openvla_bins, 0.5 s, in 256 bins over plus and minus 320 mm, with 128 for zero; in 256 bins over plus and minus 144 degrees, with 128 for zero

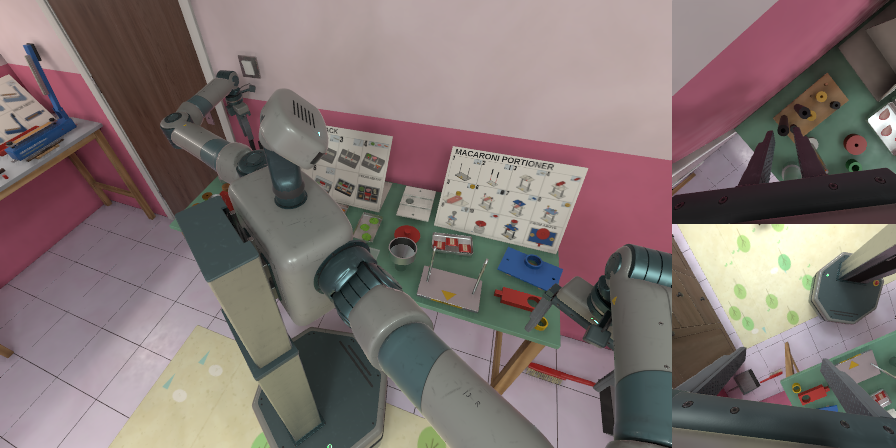R 436 245 650, 6 68 73, -56 -58 59, 128. L -397 -403 1545, 12 65 75, 60 56 -58, 32. Base. Camera 987, -7 -68 -73

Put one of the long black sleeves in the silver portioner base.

128 128 128 128 128 128 255 130 137 139 128 128 128 64 128 128 128
